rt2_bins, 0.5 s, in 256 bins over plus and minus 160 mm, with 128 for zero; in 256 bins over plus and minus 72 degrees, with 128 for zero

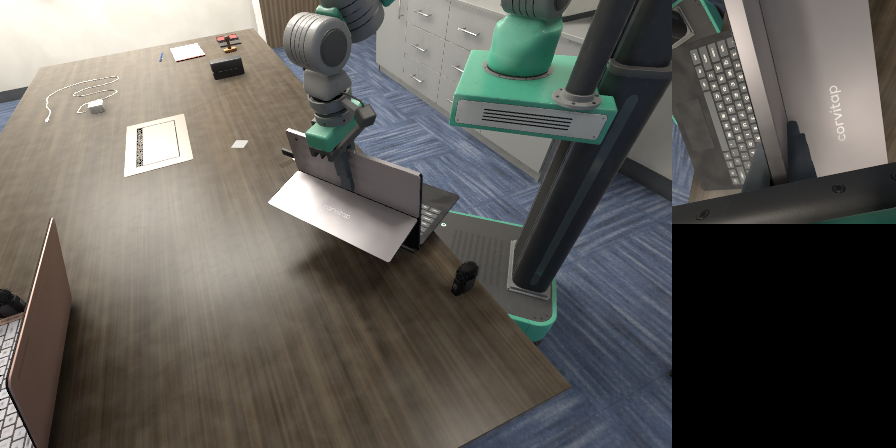R 319 479 152, -10 -13 -99, 24 96 -15, 8. Camera 108 988 570, 32 -64 -70, -92 -38 -7

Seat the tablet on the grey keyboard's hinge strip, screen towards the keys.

0 130 136 128 117 131 128 255
